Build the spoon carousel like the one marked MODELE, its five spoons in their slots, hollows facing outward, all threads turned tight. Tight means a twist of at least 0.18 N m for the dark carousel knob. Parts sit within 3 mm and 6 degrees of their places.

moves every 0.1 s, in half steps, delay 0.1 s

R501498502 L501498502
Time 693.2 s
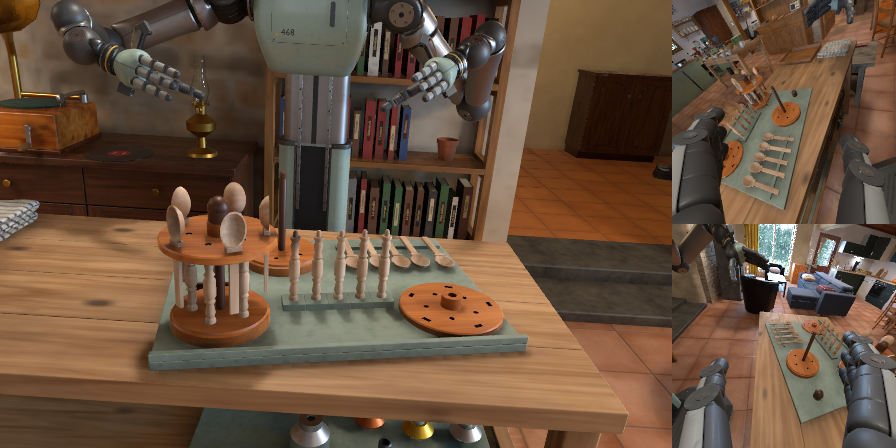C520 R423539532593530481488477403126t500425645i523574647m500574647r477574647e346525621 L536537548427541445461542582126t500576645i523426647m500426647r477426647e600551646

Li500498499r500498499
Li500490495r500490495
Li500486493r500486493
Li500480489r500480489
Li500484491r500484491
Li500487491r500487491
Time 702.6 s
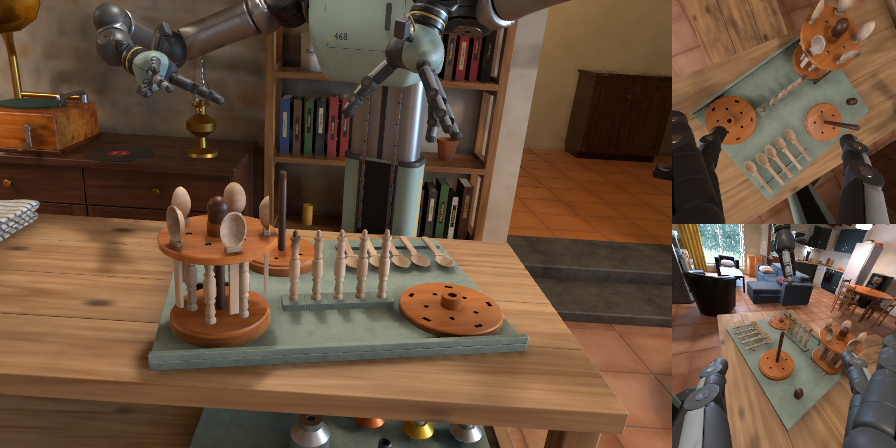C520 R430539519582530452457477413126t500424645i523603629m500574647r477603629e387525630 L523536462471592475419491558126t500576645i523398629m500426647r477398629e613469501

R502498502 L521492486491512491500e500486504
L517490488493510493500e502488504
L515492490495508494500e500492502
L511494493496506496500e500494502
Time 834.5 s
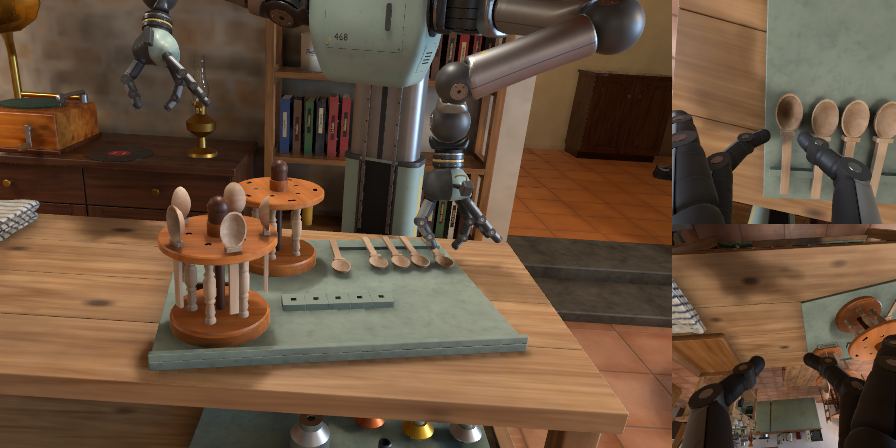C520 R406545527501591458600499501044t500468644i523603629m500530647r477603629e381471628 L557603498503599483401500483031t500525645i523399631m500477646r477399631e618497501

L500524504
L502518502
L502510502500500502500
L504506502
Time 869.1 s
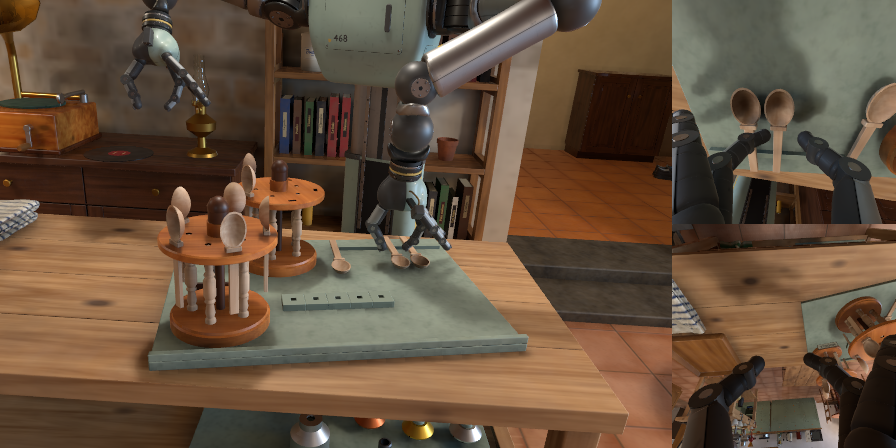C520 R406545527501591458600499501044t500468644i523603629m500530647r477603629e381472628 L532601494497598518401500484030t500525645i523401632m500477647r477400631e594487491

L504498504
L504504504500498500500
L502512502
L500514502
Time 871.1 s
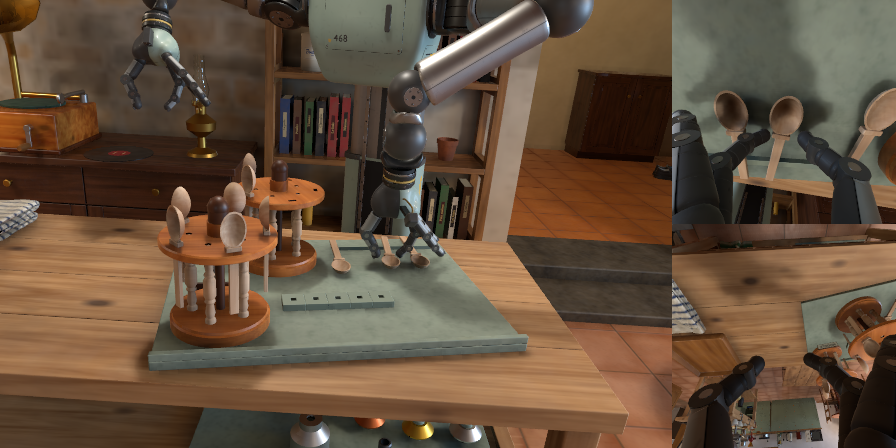C520 R406545527501591458600499501044t500468644i523603629m500530647r477603629e381472628 L530604494497598518402500483031t500525645i523401633m500477647r477400631e591490491

hold
hold
hold
L502498502500506500500
L502498504500514500500
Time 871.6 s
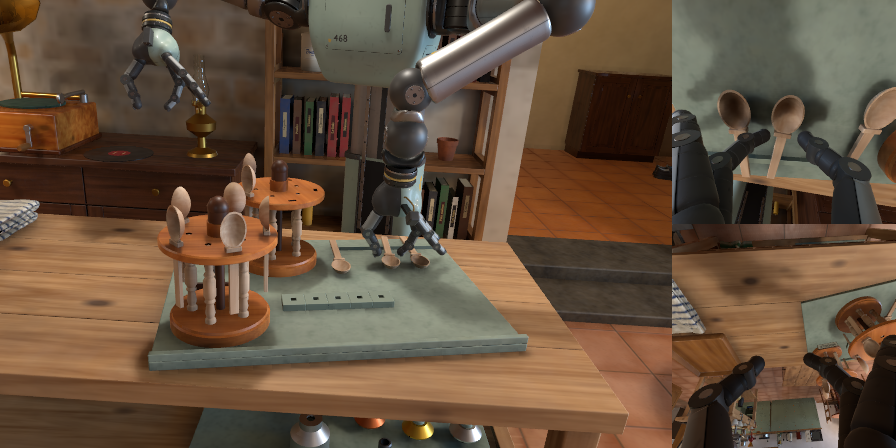C520 R406545527501591458600499501044t500468644i523603629m500530647r477603629e381472628 L530604494497598518401500484031t500525645i523401633m500477647r477400631e591489491

L502498504498518500500
L500500504498518500500
L500504502
L502508500
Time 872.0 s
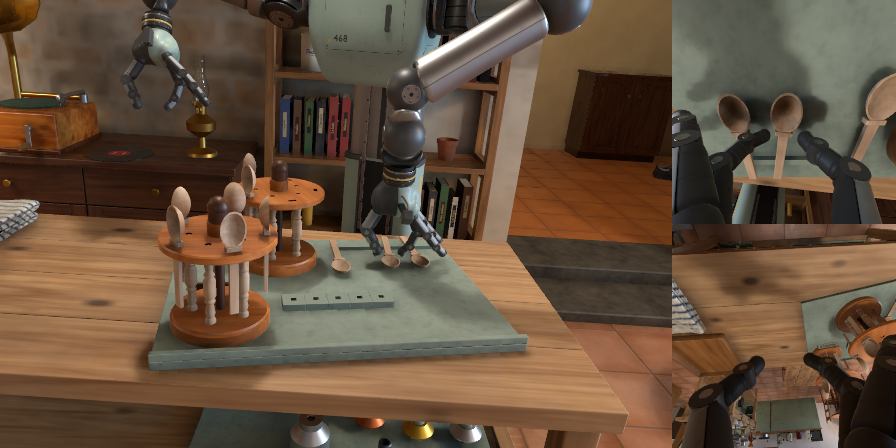C520 R406545527501591458600499501044t500468644i523603629m500530647r477603629e381472628 L530605494499599517400500496031t500525645i523401633m500477647r477400631e589489490

L502510502
L502510502
L502510502
L500508502
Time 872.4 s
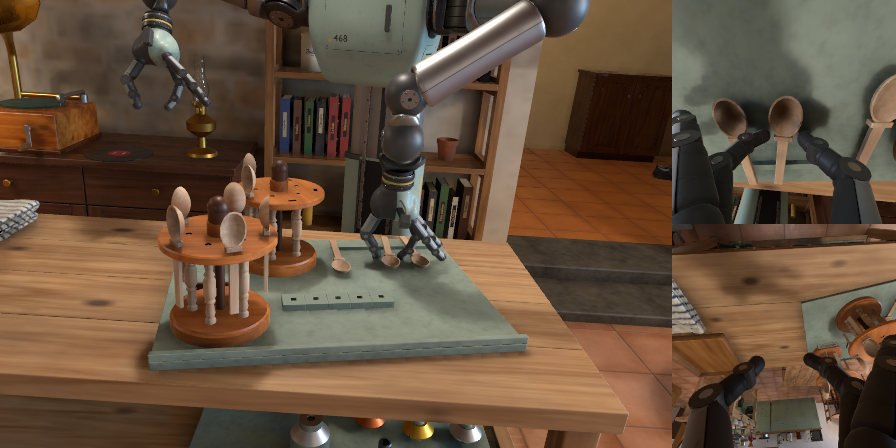C520 R406545527501591458600499501044t500468644i523603629m500530647r477603629e381472628 L530607494499599517400500496031t500525645i523401633m500477647r477400631e589490490

L502498502
Lt500501500
Lt500501500
hold
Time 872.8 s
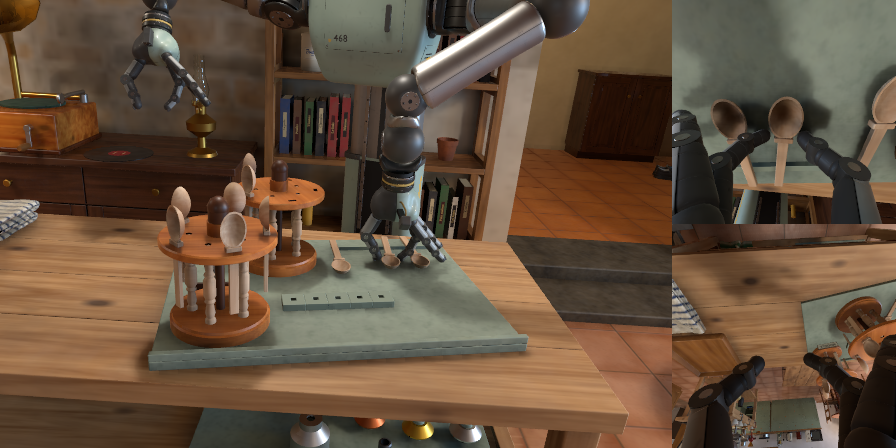C520 R406545527501591458600499501044t500468644i523603629m500530647r477603629e381472628 L530607494499599517400500495030t500525645i523401633m500477647r477400631e589490490

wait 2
Lt500499500m500501500r500498498
Lt500496500m500505500
Lt500495500
L500500502t500495500m500505500
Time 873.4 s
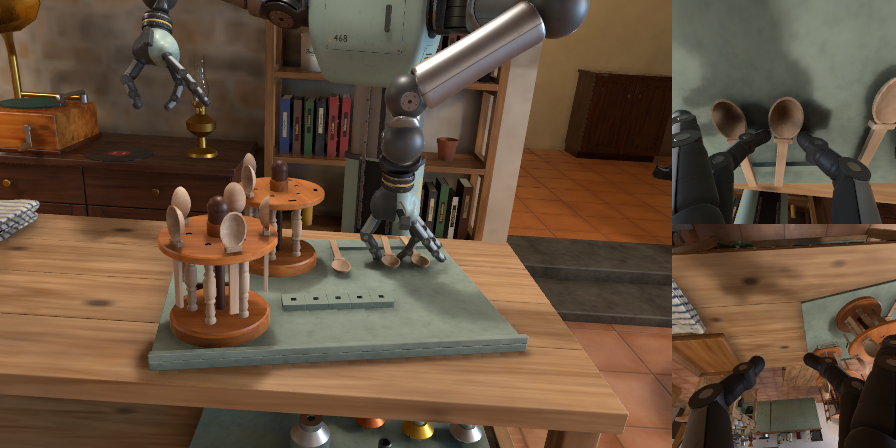C520 R406545527501591458600499501044t500468644i523603629m500530647r477603629e381472628 L530607494499599517400500495024t500522645i523401633m500480647r477400632e589490490

Lt500495500m500505500
Lt500495500m500505500
Lt500498499m500504498
Lt500495498i500498498m500508497r500499499
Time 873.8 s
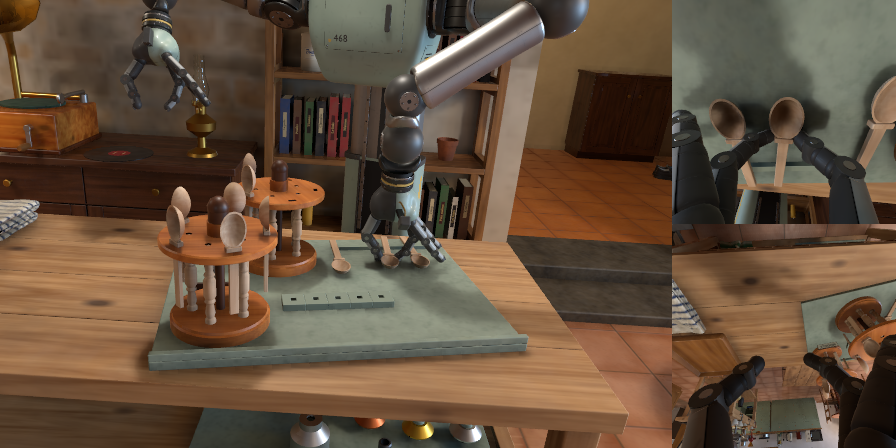C520 R406545527501591458600499501044t500468644i523603629m500530647r477603629e381472628 L530607494499599517400500495019t500519645i523401633m500483647r477401632e588490490

Lt500493497i500502502m500512495r500503503
L502496500i500505504m500511496r500506505
L502490500i500506504m500511496r500507505
L502482502t500493498i500506504r500506505
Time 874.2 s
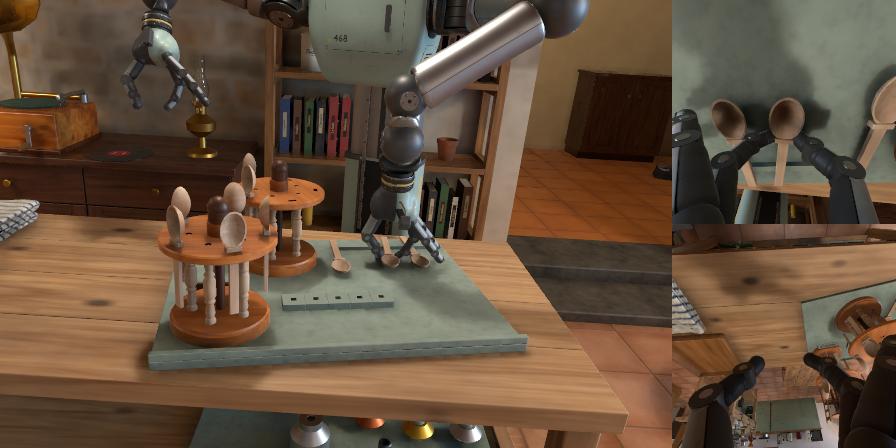C520 R406545527501591458600499501044t500468644i523603629m500530647r477603629e381472628 L530606494499599517400500495018t500519645i523406637m500484646r477405636e589490490

L502476502i500505504r500505503
L502474502i500507504r500505503
L502476502r500505503
L502486502i500504502r500506503
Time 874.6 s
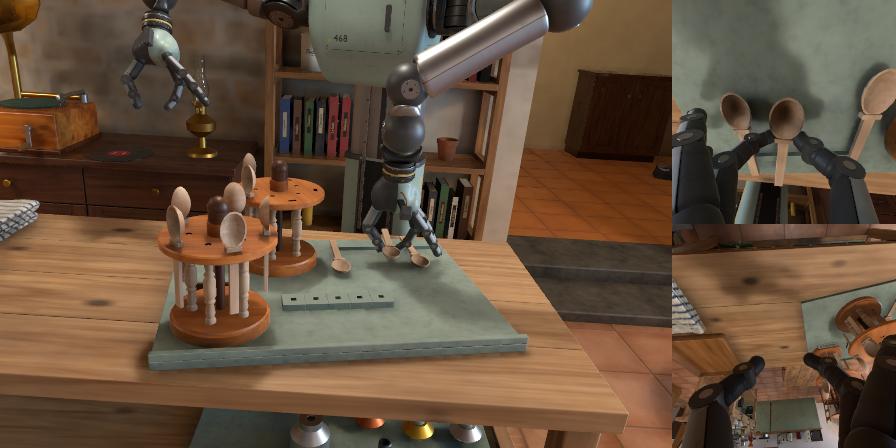C520 R406545527501591458600499501044t500468644i523603629m500530647r477603629e381472628 L530601494499599517400500495018t500519645i523414641m500484646r477412640e590487490

L502494502i500504502r500506503
Li500505502
Lr500505502
Li500504502r500505502
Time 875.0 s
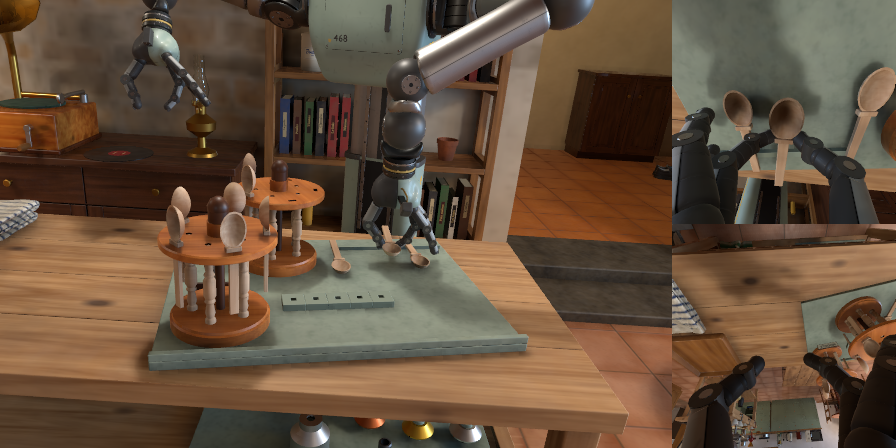C520 R406545527501591458600499501044t500468644i523603629m500530647r477603629e381472628 L530601494499599517400500495018t500519645i523420644m500484646r477419644e590487491

L497486494498494498500
L492468483496484496500
L482454464493468495500
L475448446489452491500
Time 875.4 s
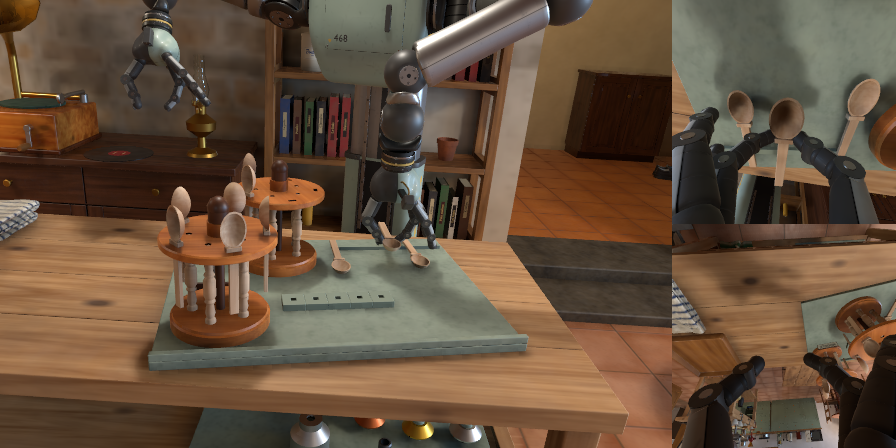C520 R406545527501591458600499501044t500468644i523603629m500530647r477603629e381472628 L528595490500599514402502482018t500519645i523421645m500484646r477422645e589484491

L469446435485444489500i500501500
L465446433483442490500
L467446433483440492500
L469446435483442494500e454472501
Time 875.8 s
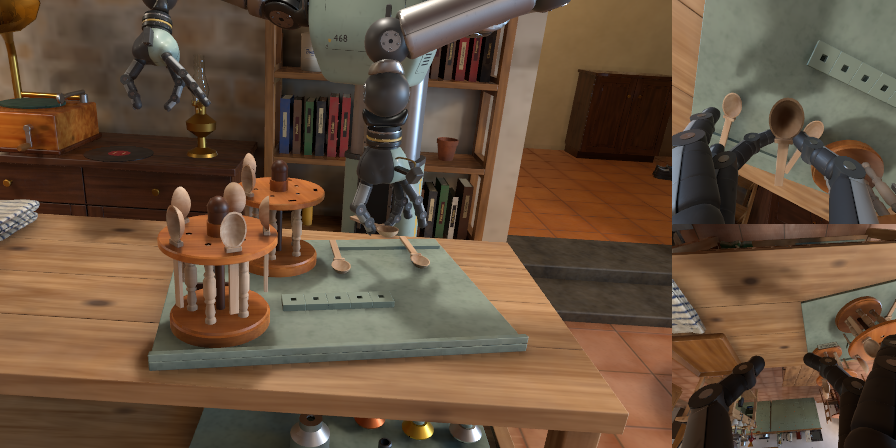C520 R406545527501591458600499501044t500468644i523603629m500530647r477603629e381472628 L520582472504600503423505437018t500519645i523422645m500484646r477422645e581479490

L466452445483448496500e446466503
L464458457484454498500e442464506
L464472483490470497500
L469488507496488498500
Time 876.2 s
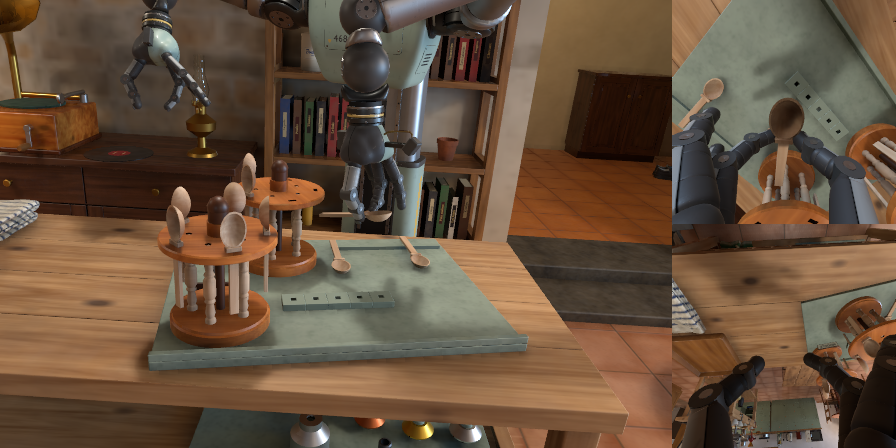C520 R406545527501591458600499501044t500468644i523603629m500530647r477603629e381472628 L513575465507600496443501418018t500519645i523422645m500484646r477422645e570472491

L479498514498498500500
hold
hold
hold
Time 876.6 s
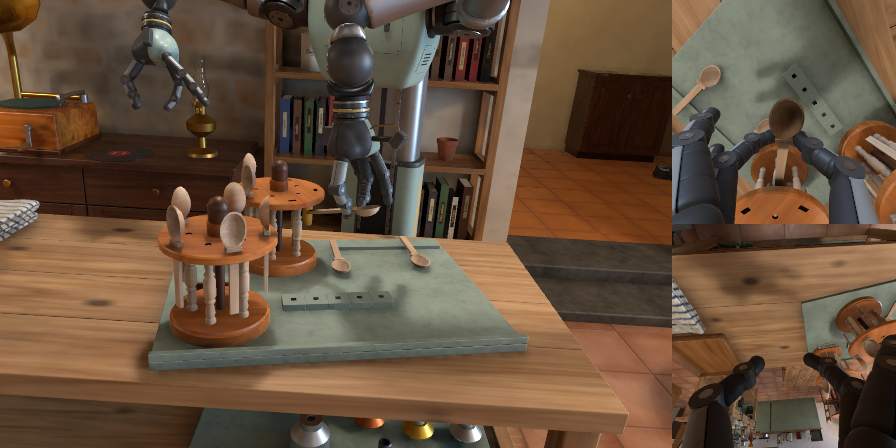C520 R406545527501591458600499501044t500468644i523603629m500530647r477603629e381472628 L510575466507600495444500417018t500519645i523422645m500484646r477422645e568473491

L497478506502500504500
L487458511503498508500e505474506
L483448514505498512500e505460510
L482448518509500513500
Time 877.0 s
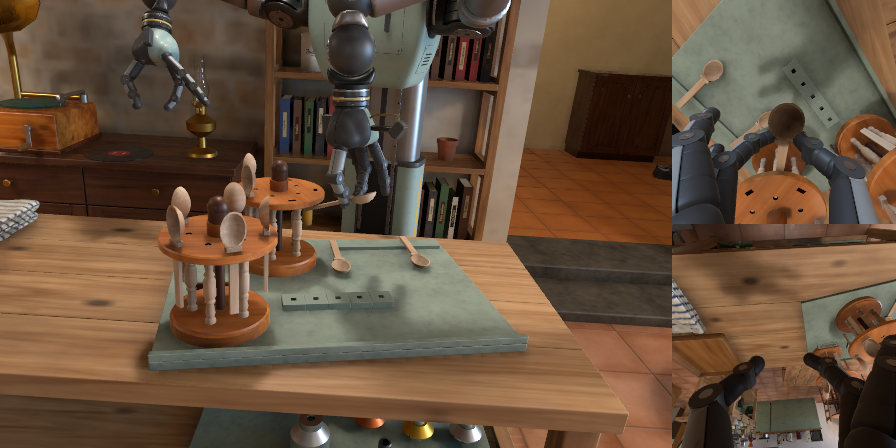C520 R406545527501591458600499501044t500468644i523603629m500530647r477603629e381472628 L506566469501600499445500417017t500519645i523422645m500484646r477422645e570467492

L476454522509500513500
L468462525509500513500
L463470528509500513500
L459476528510500515500
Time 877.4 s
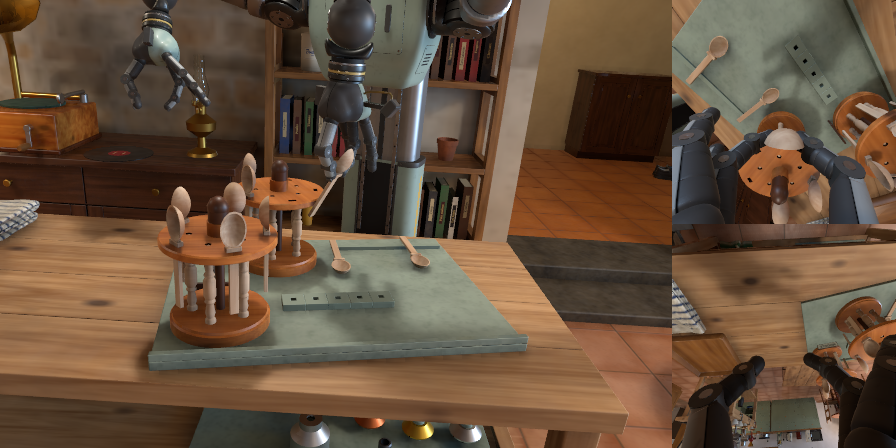C520 R406545527501591458600499501044t500468644i523603629m500530647r477603629e381472628 L499559474492600505445500417017t500519645i523422645m500484646r477422645e572465493

L463486528509500513500
L472490523507500509500
L491474511
L506452501500502502500
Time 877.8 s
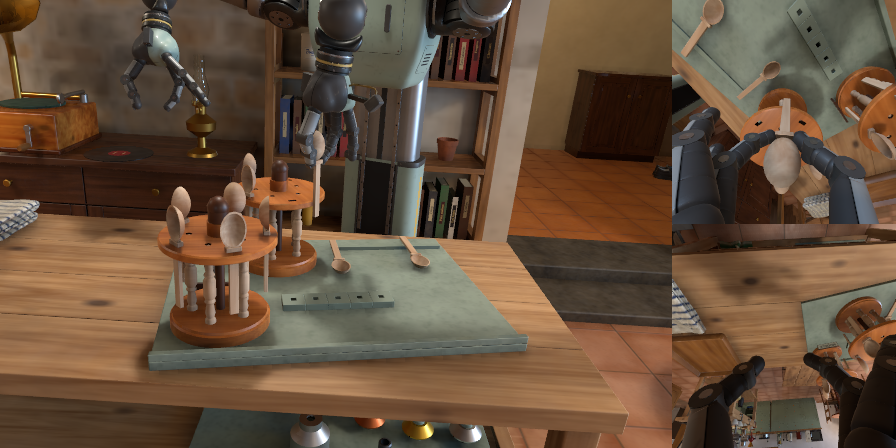C520 R406545527501591458600499501044t500468644i523603629m500530647r477603629e381472628 L493553478486598510444500417017t500519645i523422645m500484646r477422645e572465493

L505440508498512500500
L496440522496528500500
L484460540492546499500e472460517
L473486555490560497500
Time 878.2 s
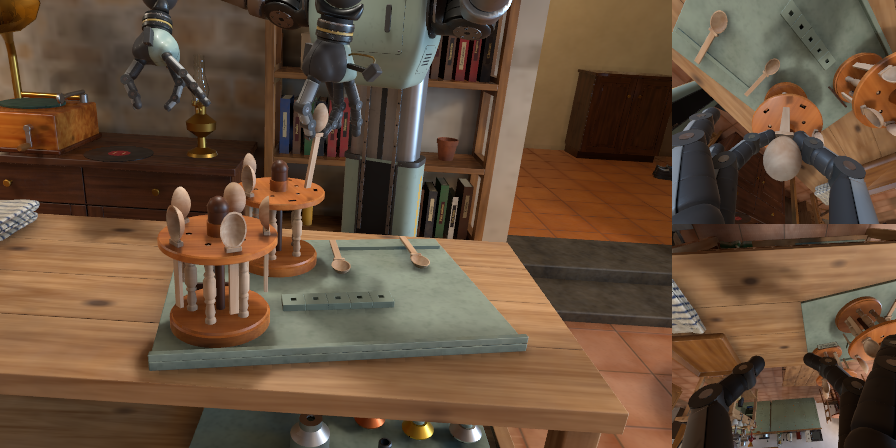C520 R406545527501591458600499501044t500468644i523603629m500530647r477603629e381472628 L491543482487599509429497430017t500519645i523422645m500484646r477422645e571457496

L470498559487566495500
L470500561487568495500
L470498561489566495500
L472498559491566495500
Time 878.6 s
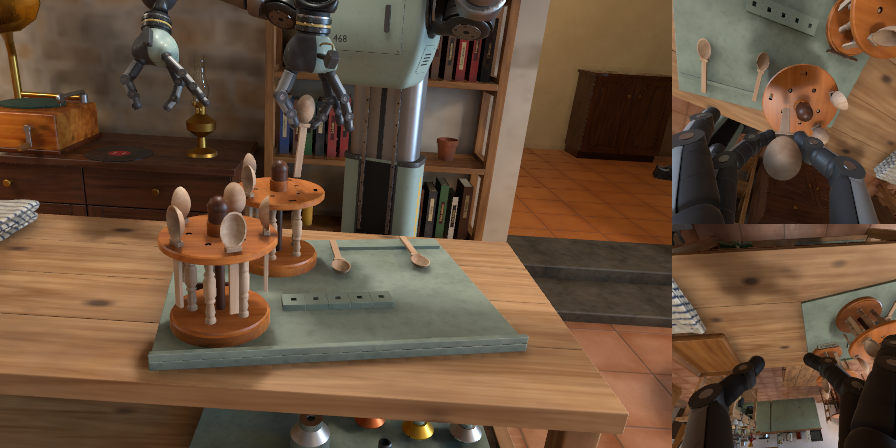C520 R406545527501591458600499501044t500468644i523603629m500530647r477603629e381472628 L484543495494600504403495474017t500519645i523422645m500484646r477422645e560451500

L475500557493562495500
L479502548493552495500
L485512532496534496500e463490516
L493522515498516500500
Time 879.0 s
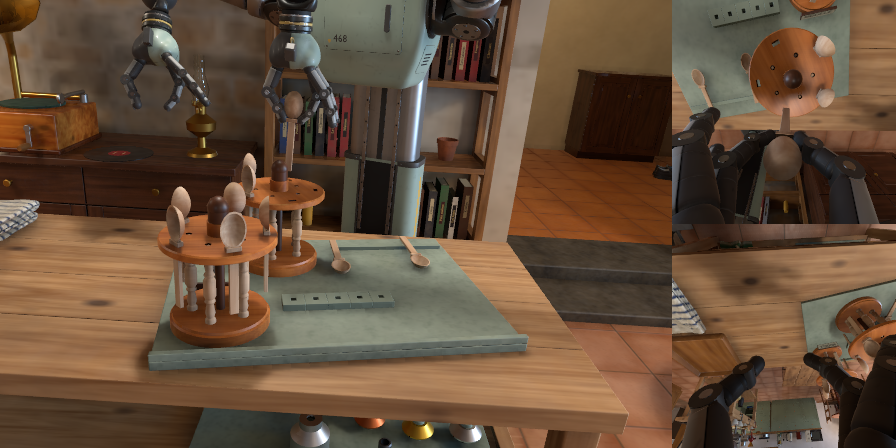C520 R406545528501591458600499501044t500468644i523603629m500530647r477603629e381472628 L478545506499600500401499514017t500519645i523422645m500484646r477422645e551448504

L501516506500506500500
hold
hold
hold
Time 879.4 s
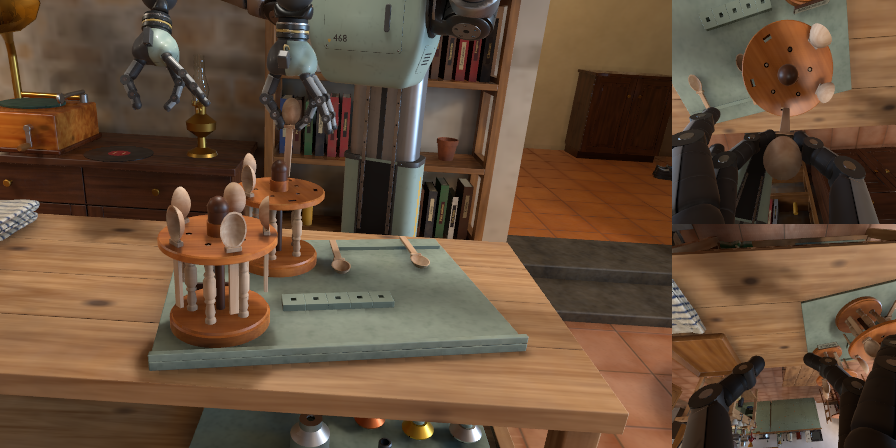C520 R406545527501591458600499501044t500468644i523603629m500530647r477603629e381471628 L479547506499600500401499516017t500519645i523422645m500484646r477422645e550449504

L500500504499500494500
L501504506501498490500
L500506504501498492500
L502508502
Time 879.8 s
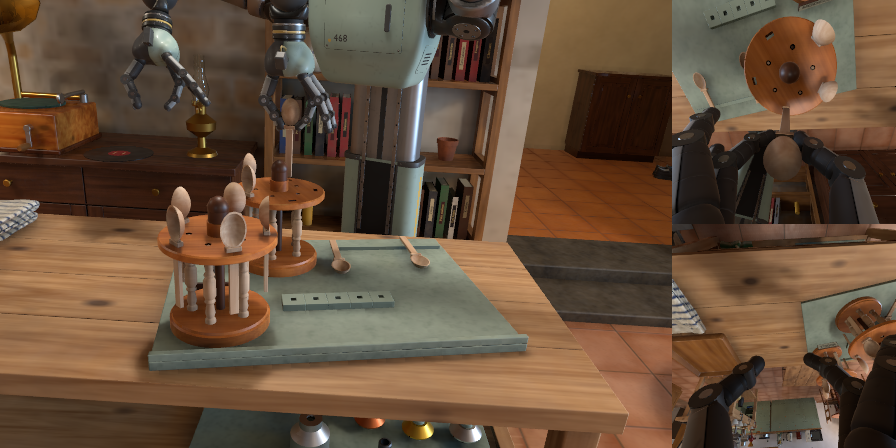C520 R406545527501591458600499501044t500468644i523603629m500530647r477603629e381472628 L478548507504600501401504515017t500519645i523422645m500484646r477422645e545449505

L504508500
L506508501
L504504502
hold
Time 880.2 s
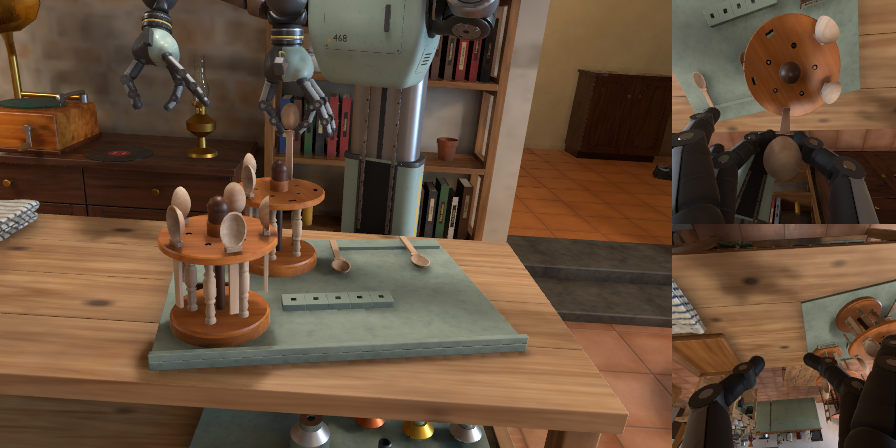C520 R406545527501591458600499501044t500468644i523603629m500530647r477603629e381471628 L478550506504600501401504515017t500519645i523422645m500484646r477422645e545450505

hold
hold
L504520502
L504542502
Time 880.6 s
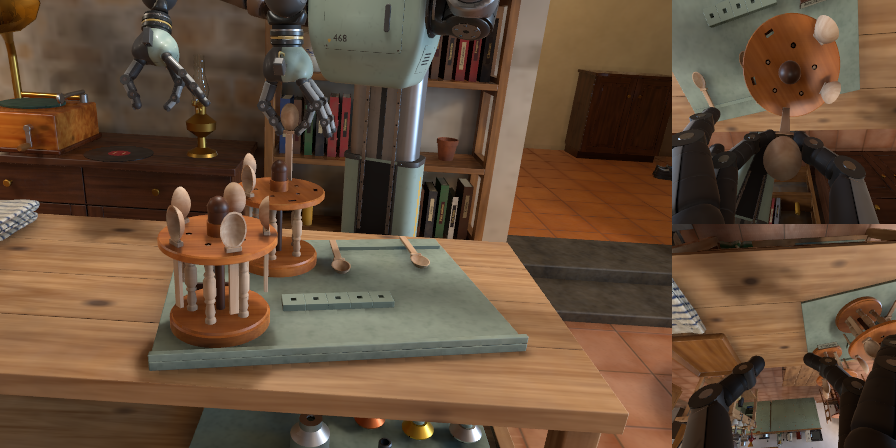C520 R406545527501591458600499501044t500468644i523603629m500530647r477603629e381472628 L478553507504600501401504515017t500519645i523422645m500484646r477422645e544451504

L502556502
L502558500
L502556502
L502548502
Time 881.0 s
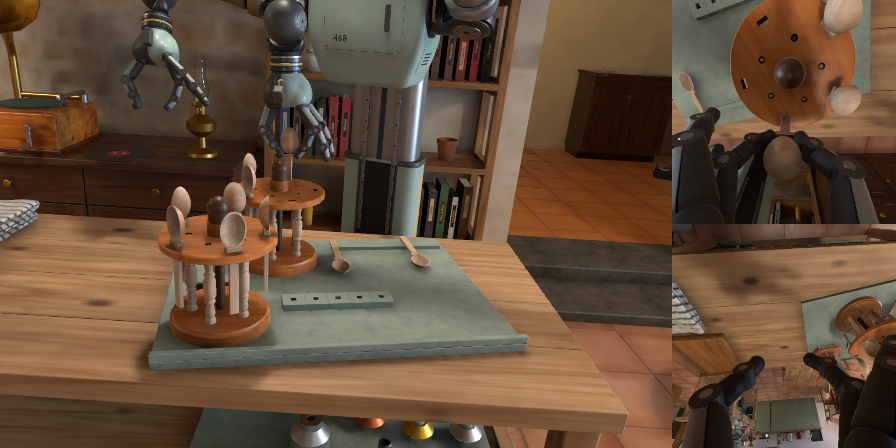C520 R406545527501591458600499501044t500468644i523603629m500530647r477603629e381472628 L478566507505600501401504515017t500519645i523422645m500484646r477422645e541459502

L504536502
L504526502
L502514502
hold
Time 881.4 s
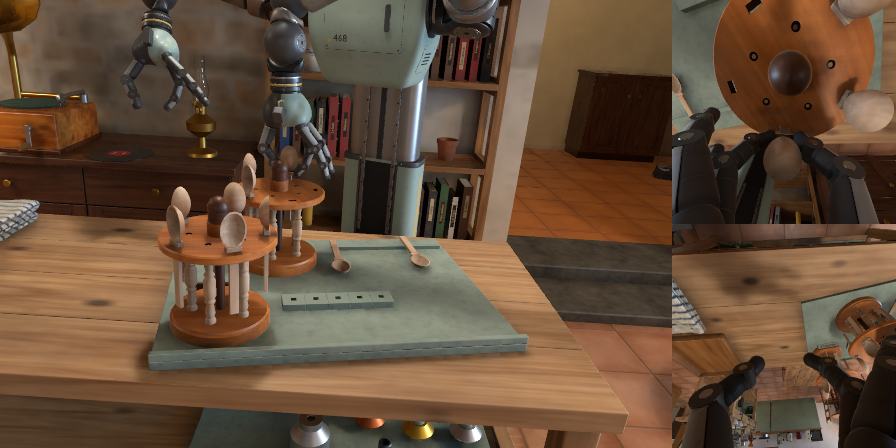C520 R406545527501591458600499501044t500468644i523603629m500530647r477603629e381472628 L478571507504600501401504515017t500519645i523422645m500484646r477422645e540463501

hold
hold
Lt500496499m500505499
Lt500499500m500501500
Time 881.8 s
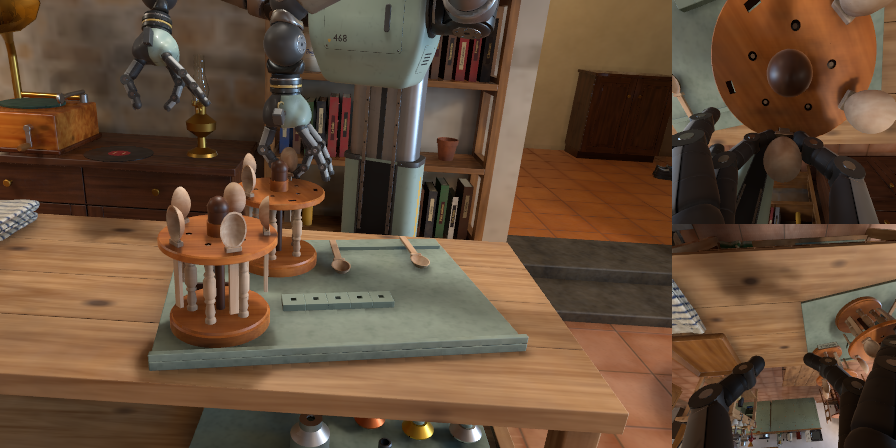C520 R406545527501591458600499501044t500468644i523603629m500530647r477603629e381472628 L478571507504600501401504515018t500519645i523422645m500483647r477422645e540463501

Lt500501500m500499500
Lt500501500
Lt500502500m500500499
Lm500499500
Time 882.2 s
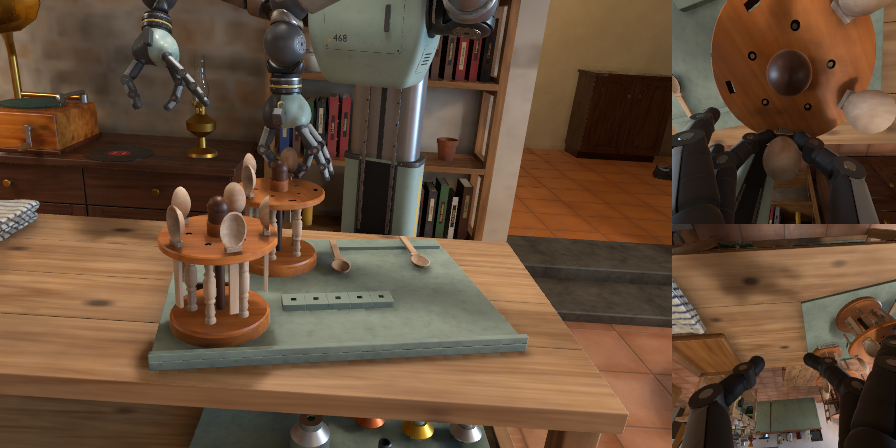C520 R406545527501591458600499501044t500468644i523603629m500530647r477603629e381472628 L478571507504600501401504515021t500520645i523422645m500482647r477422645e540463501

Lt500505500i500498499m500495500r500498499
Lt500508500i500488494m500491500r500488494
Lt500509500i500483491m500491500r500483491
Li500484490m500493500
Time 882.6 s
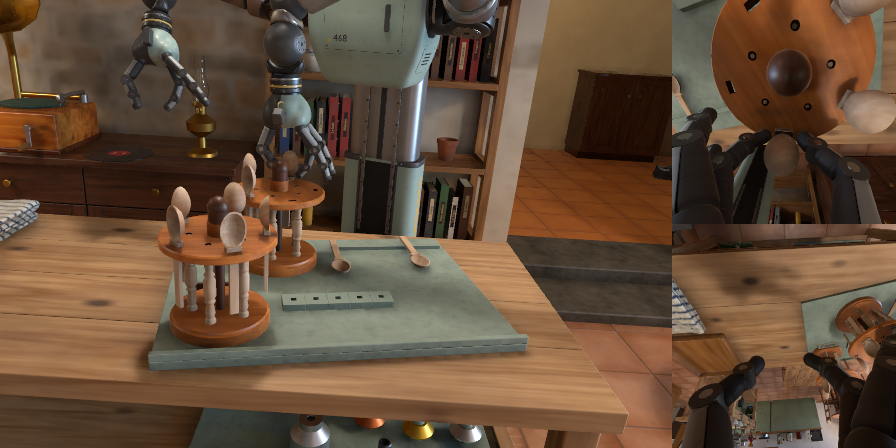C520 R406545527501591458600499501044t500468644i523603629m500530647r477603629e381472628 L478571507504600501401504515034t500526645i523412640m500475647r477412640e540463501

Li500488491r500488491
Li500495496
hold
Lt500501500r500497497
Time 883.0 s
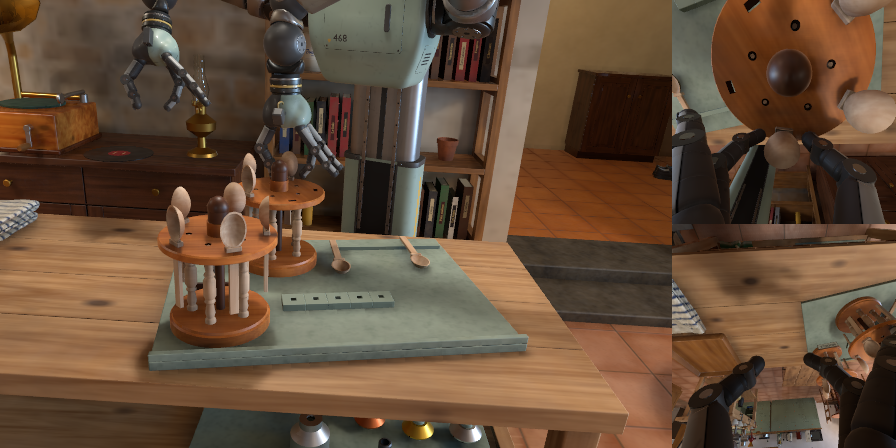C520 R406545527501591458600499501044t500468644i523603629m500530647r477603629e381472628 L478571507504600501401504515041t500530645i523404635m500471647r477404635e540463501

L502484504i500496497
L503458510i500496497
L504436516i500496496r500495496
L506426520i500497497
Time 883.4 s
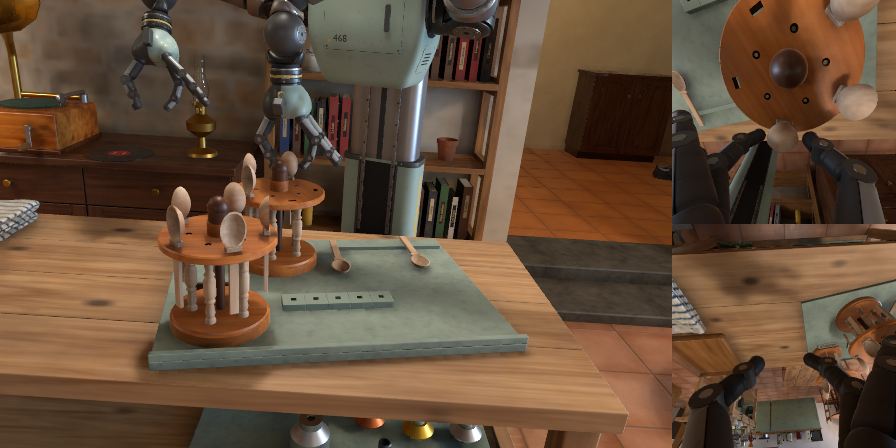C520 R406545527501591458600499501044t500468644i523603629m500530647r477603629e381472628 L478563508504600501401504515042t500531645i523400632m500471647r477405636e542458502

L520436504506496501500i500497497
L546464473516490502500i500497498r500496497
L569490445524486504500t500496500i500496497m500504500r500496496e582506472
L582506432528484503500t500495500m500505500
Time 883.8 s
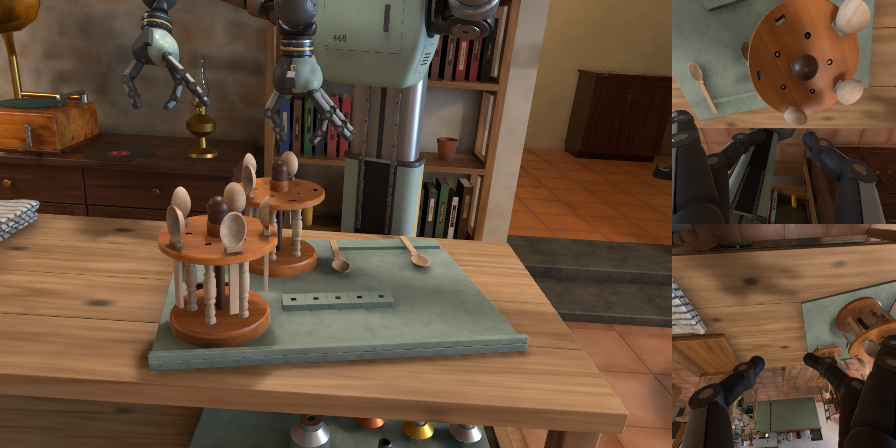C520 R406545528501591458600499501044t500468644i523603629m500530647r477603629e381471628 L486554504502599511400501509041t500530645i523399631m500471647r477400631e555454499

L584508431530482503500t500495500m500505500
L584508433530482503500t500496499m500505499r500499500
L582508434530484501500t500499500m500501500r500499500
L578510434530484501500t500499500i500498498
